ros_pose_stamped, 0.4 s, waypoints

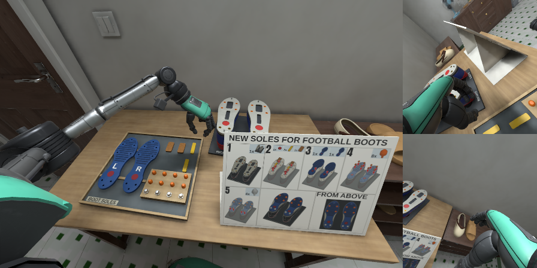R 480 -335 551, 0 0 -100, 100 0 0, 96, tips 15 -12 123, 21 106 124, 4 106 125, -13 107 122, -28 104 102. L 509 188 157, 1 2 -100, -16 99 2, 22, tips 15 -29 124, 24 -66 125, 6 -65 125, -10 -40 65, -21 -39 59. Base. Head 20 39. Camera 127 30 555, 66 27 -70, 34 -94 -4
right_pose: {position: {x: 0.4802, y: -0.3346, z: 0.5511}, orientation: {x: -0.706, y: -0.708, z: 0.001, w: 0.002}}
right_gripper: {position: 0.0960}
right_thumb: {thumb_x: 0.0149, thumb_y: -0.0120, thumb_z: 0.1231}
right_index: {index_x: 0.0211, index_y: 0.1056, index_z: 0.1242}
right_middle: {middle_x: 0.0039, middle_y: 0.1063, middle_z: 0.1253}
right_ring: {ring_x: -0.0125, ring_y: 0.1067, ring_z: 0.1216}
right_little: {little_x: -0.0282, little_y: 0.1044, little_z: 0.1022}
left_pose: {position: {x: 0.5086, y: 0.1877, z: 0.1569}, orientation: {x: -0.079, y: 0.997, z: 0.010, w: 0.003}}
left_gripper: {position: 0.0220}
left_thumb: {thumb_x: 0.0154, thumb_y: -0.0286, thumb_z: 0.1237}
left_index: {index_x: 0.0236, index_y: -0.0658, index_z: 0.1247}
left_middle: {middle_x: 0.0061, middle_y: -0.0653, middle_z: 0.1248}
left_ring: {ring_x: -0.0097, ring_y: -0.0403, ring_z: 0.0655}
left_little: {little_x: -0.0213, little_y: -0.0390, little_z: 0.0588}
base: {forward: 0.0000, left: 0.0000, turn_left: 0.000}
head: {pan: 0.349, tilt: 0.681}

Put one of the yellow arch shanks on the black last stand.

right_pose: {position: {x: 0.4805, y: -0.3348, z: 0.5510}, orientation: {x: -0.706, y: -0.708, z: 0.001, w: 0.002}}
left_pose: {position: {x: 0.4408, y: 0.2327, z: 0.0569}, orientation: {x: -0.096, y: 0.995, z: 0.008, w: -0.002}}
left_gripper: {position: 0.0221}
left_thumb: {thumb_x: 0.0152, thumb_y: -0.0268, thumb_z: 0.1247}
left_index: {index_x: 0.0236, index_y: -0.0659, index_z: 0.1253}
left_middle: {middle_x: 0.0061, middle_y: -0.0666, middle_z: 0.1257}
left_ring: {ring_x: -0.0097, ring_y: -0.0402, ring_z: 0.0664}
left_little: {little_x: -0.0213, little_y: -0.0390, little_z: 0.0598}
